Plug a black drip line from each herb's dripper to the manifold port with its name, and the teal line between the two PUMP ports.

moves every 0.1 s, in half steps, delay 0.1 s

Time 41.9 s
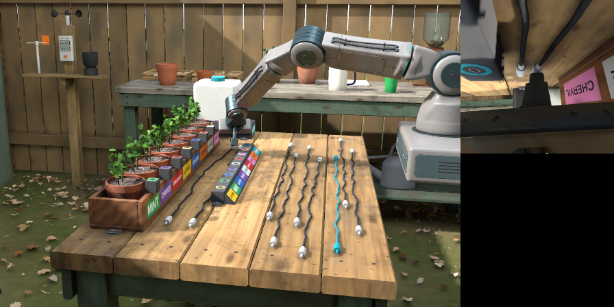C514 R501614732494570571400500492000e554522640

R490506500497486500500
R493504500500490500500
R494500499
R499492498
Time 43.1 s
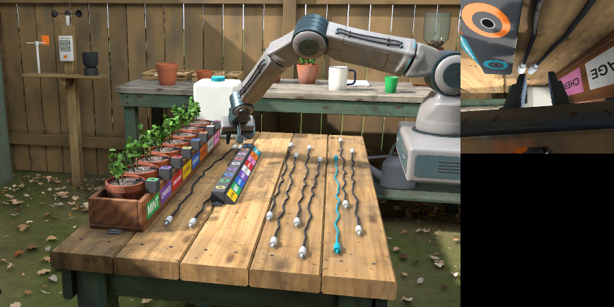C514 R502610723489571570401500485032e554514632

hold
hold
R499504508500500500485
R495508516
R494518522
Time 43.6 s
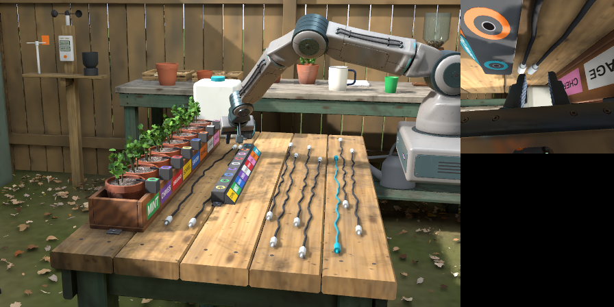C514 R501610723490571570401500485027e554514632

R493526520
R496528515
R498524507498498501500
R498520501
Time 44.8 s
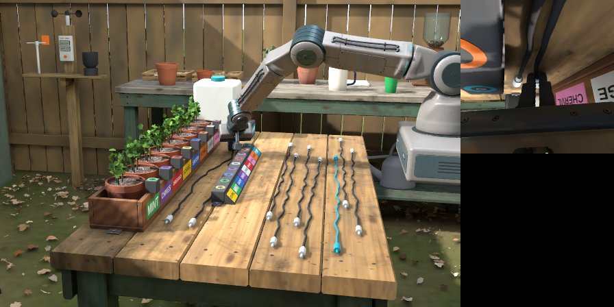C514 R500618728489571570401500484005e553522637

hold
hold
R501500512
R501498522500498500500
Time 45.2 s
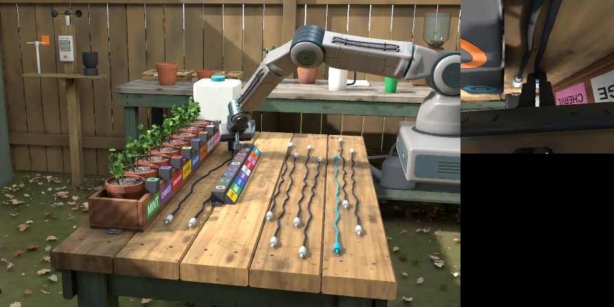C514 R500617728489571570401500484005e553522637

R502498533500496500500
R501500534500496500500
R500502527
R501504522500498500522e501512514
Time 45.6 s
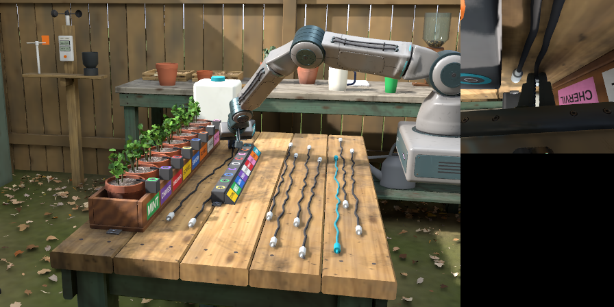C514 R500617734487571570402500482005e554522641

R501504512
hold
R498502501
hold
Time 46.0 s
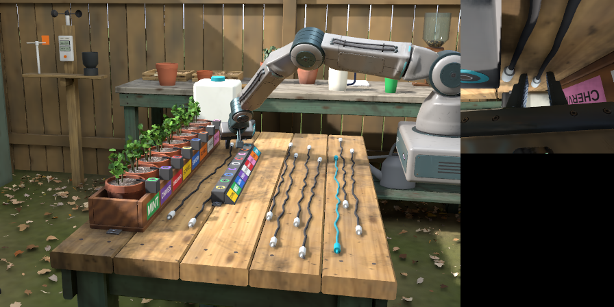C514 R500618736487571569402500482027e554523643

hold
R497500510
R496498518499498498500
R498498524
R499500526
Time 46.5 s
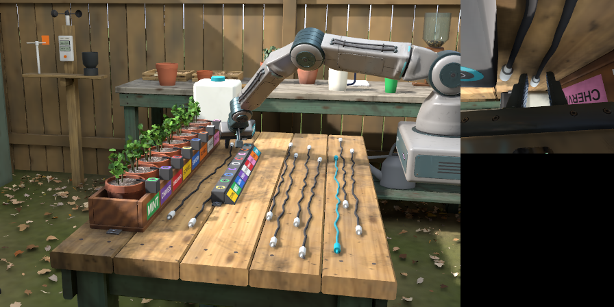C514 R500618738487571569402500481027e555524647

R500502520
R500504513
hold
hold
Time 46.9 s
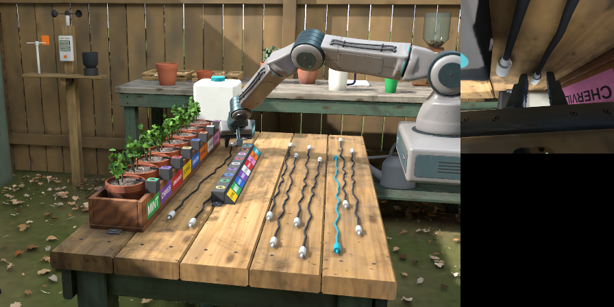C514 R499618741486571569402500481027e556525649

hold
R500504503502500499473
hold
hold
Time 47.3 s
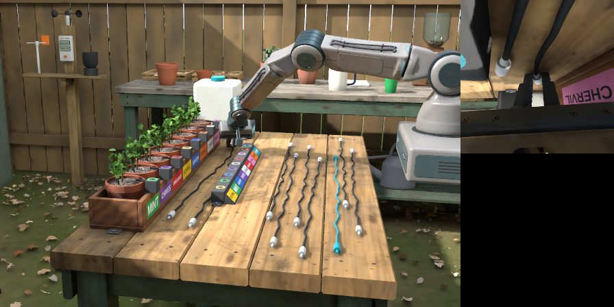C514 R499618742486571569402500480013e556525649

hold
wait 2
R502484499
R499462496497504500500
R494444485493514500500
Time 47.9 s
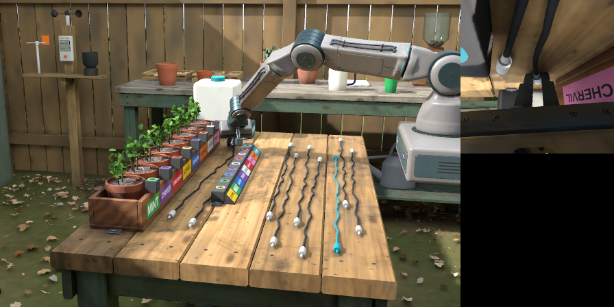C514 R499616742487571569402501481012e556525649

R492440476486526498500
R489444471482534499500
R492448469480536500500
R499454466478534501500
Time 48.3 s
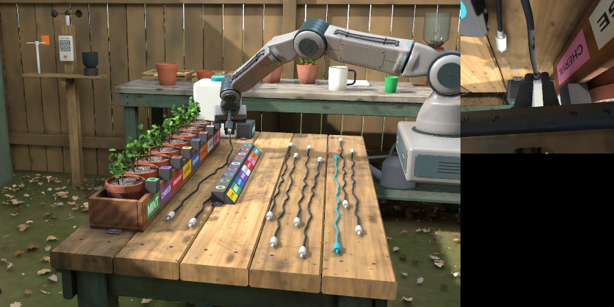C514 R498603736502579562400500503012e559517652

R503454463477532502500
R507452462475532503500
R510452463474532505500
R508454464473532507500
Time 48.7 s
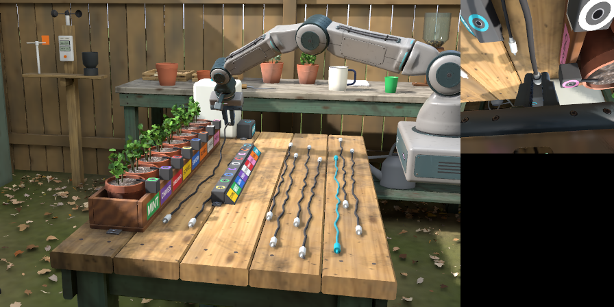C514 R498594729511587548403500522012e560514655

R505454466474530509500
R502454469473528510500
R500454470471526511500
R498452474471526514500
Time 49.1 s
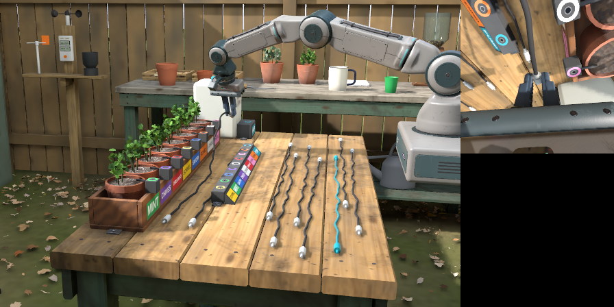C514 R499583721513596525410500544012e564509661

R495454474470526517500
R494456475472524519500
R492456476472522519500
R491458477473520520500
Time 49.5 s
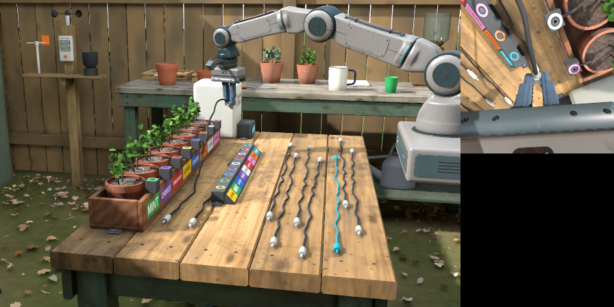C514 R498575717505600506418500557012e568506665

R491462477472520523500
R488470474471520524500
R484480472472518526500
R478496477475516526500
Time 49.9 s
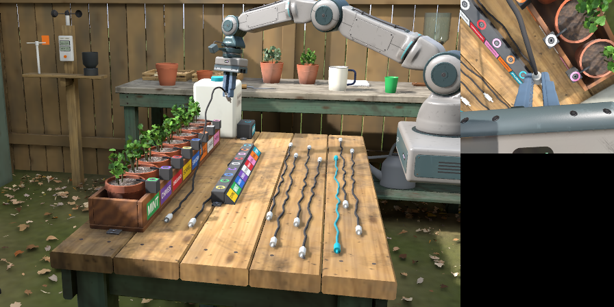C514 R496568712488598486427501568012e573500669

R475506479475516526500
R475518486473514527500
R475524493474514529500
R478530497475514531500
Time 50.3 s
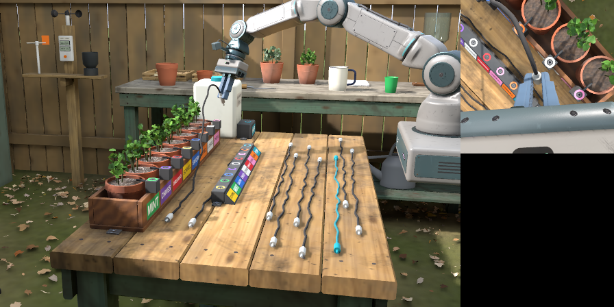C514 R490570708465589470436501577012e580497675

R479532498477512532500e523514535
R476538501478510531500
R471544504480510527500
R471542504488506517500
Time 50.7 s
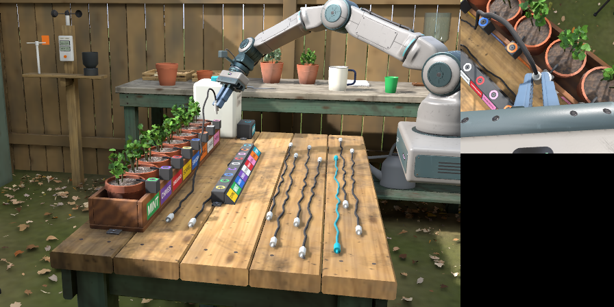C514 R485578708445574460442501581012e583503683

R475534506
R484518502500500503500
hold
hold
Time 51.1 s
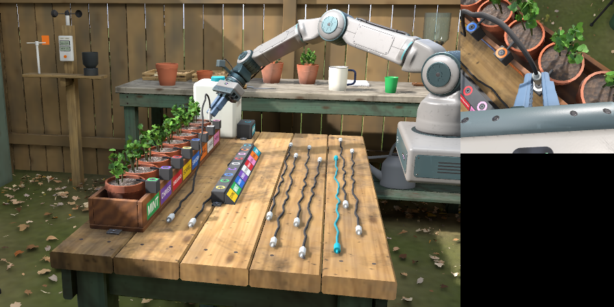C514 R481583708442571459443500582012e582510684

hold
hold
R500510500496500501500
R501518502494500502500
R501522502
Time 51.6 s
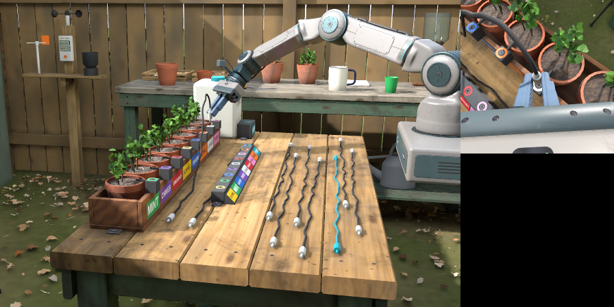C514 R481584708442570458443502582012e582512685

R501516502
R502518499
R500522500502500499500
R501534502502500496500
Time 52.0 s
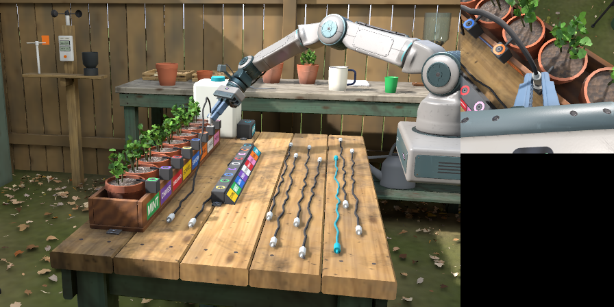C514 R481587709441569458443502582012e582513686

R503546500502500493500
R503552500504500492500
R503558500
R503558500504500489500
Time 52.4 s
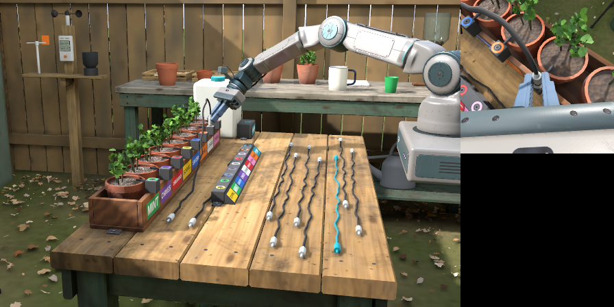C514 R481589709441569458443500582013e581516686

R503546500
R503526500501500492500
R503512500499500496500
R503500500498500497500
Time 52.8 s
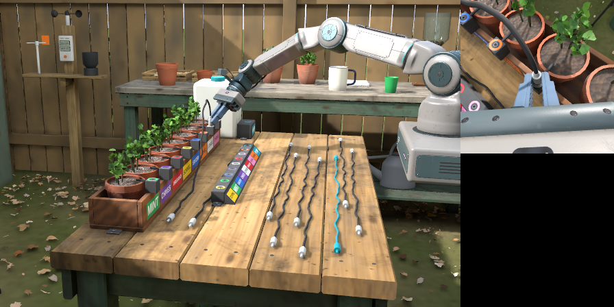C514 R481590709441569458443500582012e581516686

R502492499497500500500
R502490499
hold
R502488499
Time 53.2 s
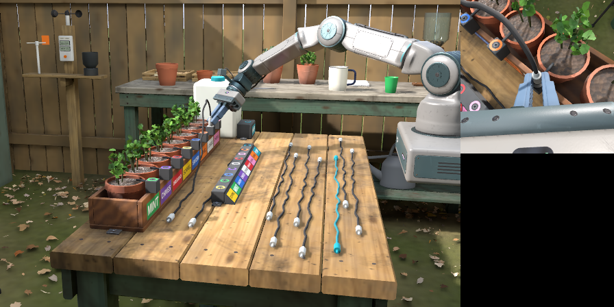C514 R481590709441569458443501582012e582515686

hold
R502490499498500501511
R502494499
R503508500
R500514500499500498500
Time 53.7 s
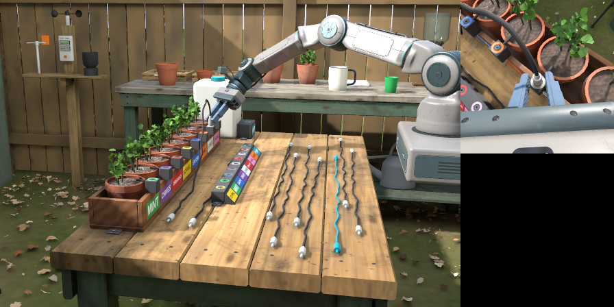C514 R481588709441569458443501582023e582514686

hold
hold
hold
hold
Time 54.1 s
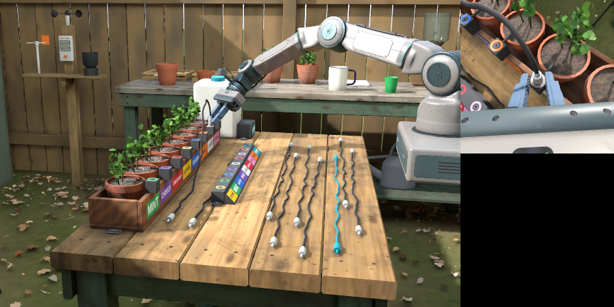C514 R481590709441569458443502582023e582515686

hold
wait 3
R510488507501500502500
R524470515502500503500
R534442515
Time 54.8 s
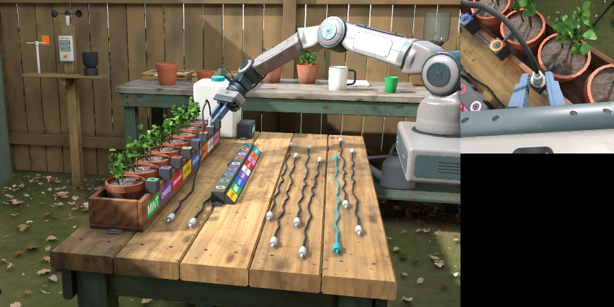C514 R482589709441569458443502582023e582514687

R534422502502502499500
R519412476504510495500
R505414454506520491500
R497428442508528487500
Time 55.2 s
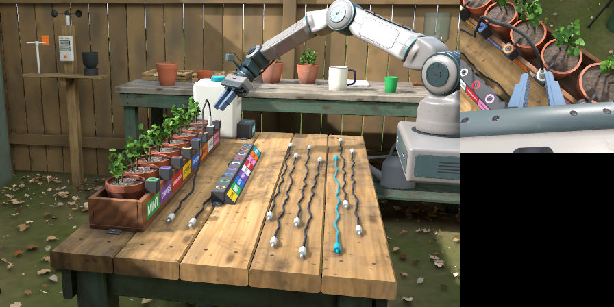C514 R488573708440570462447500585023e589493682

R495448444508532484500
R494472442507534482500
R495486439507534482500
R495494436504534482500
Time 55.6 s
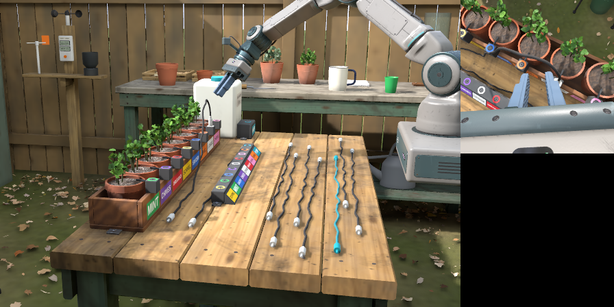C514 R487564697441578478465500594023e589479670

R495496436504534482500
R494500438503534480500
R492500436503536480500
R494498435501536482500
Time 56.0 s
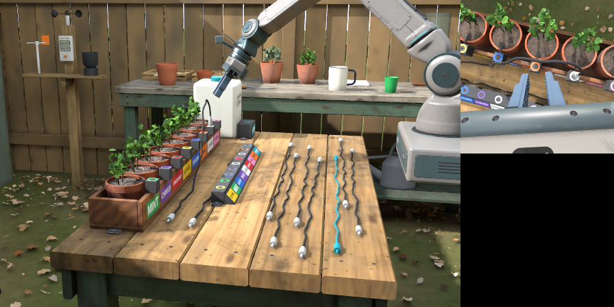C514 R486563684448585493489501599023e585471652

R495498436501536482500
R496498438498536481500
R495500436497536482503
R494500435497534482500e472516419
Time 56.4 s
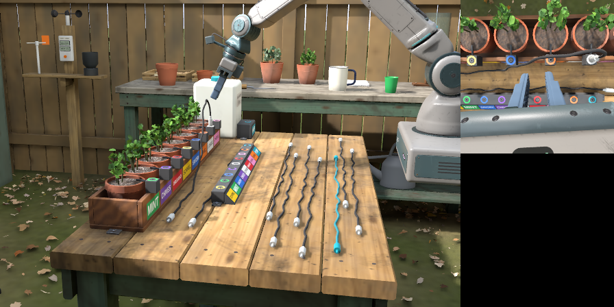C514 R485563670462592506517500599023e578471629

R494500435497534482500
R494500435494536482500
R495500436492536483504
R494498438491536484500
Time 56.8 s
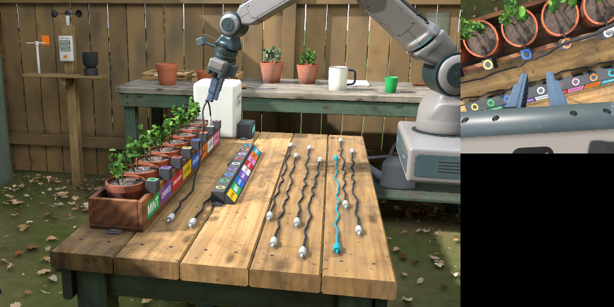C514 R484563658474596511538500592026e574474618

R494500435491536484503
R494500435489534486500
R494500435489534486503
R494500438488536487500
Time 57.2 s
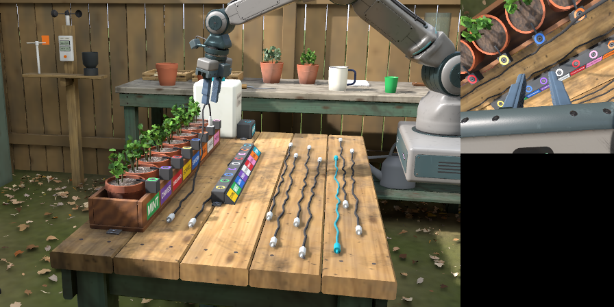C514 R483563644487599509560500580033e570480610

R492500436486536488500
R494500435486534488500
R494500435484534489505
R492500436483534490500
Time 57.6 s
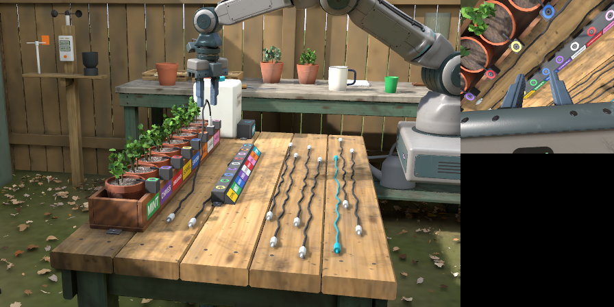C514 R482563629500600501580500560041e565487607

R494500438483536490500
R494498438484536492500
R492500436482534493504
R491500434482534496500
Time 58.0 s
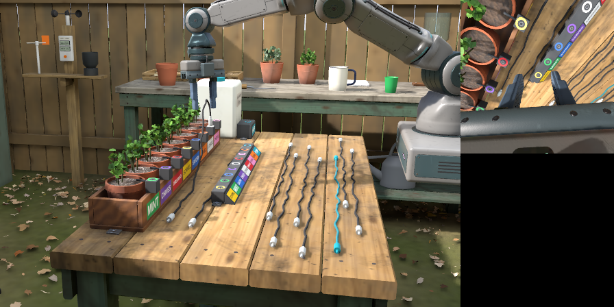C514 R481563618505599491591500541041e563491607

R492500436482534496500
R492502436482534496500
R494506438480534497500e502502483
R493518440482536499500
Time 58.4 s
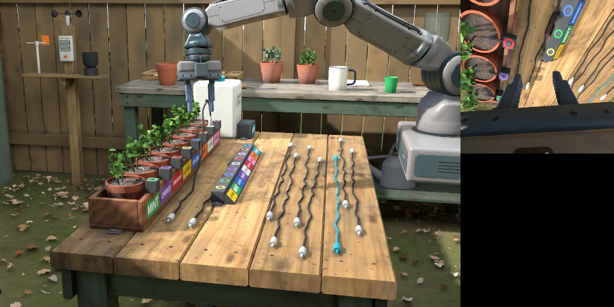C514 R479563603504597475599500514045e562492604

R494528445483536500500
R494538452481534502500
R495544459480534503500
R494548462481536504500
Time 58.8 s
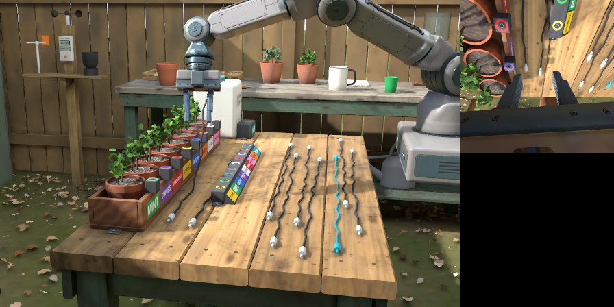C514 R478568593497593464600500492045e563492602

R494548462484536505500
R496548461484534505500
R494546462483534508500
R494546462483534508500
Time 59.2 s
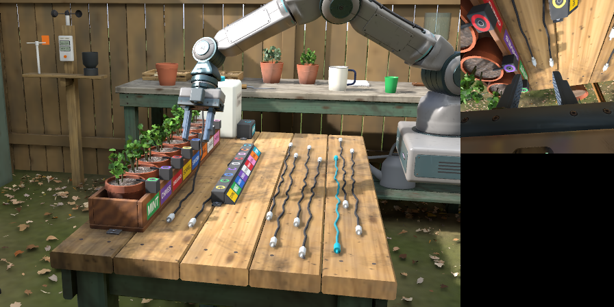C514 R477579584483587454594499465045e565490599

R494546462483534510500
R493548460483534510500
R494548462486536511500e501502492
R495552459487536512500e499508488
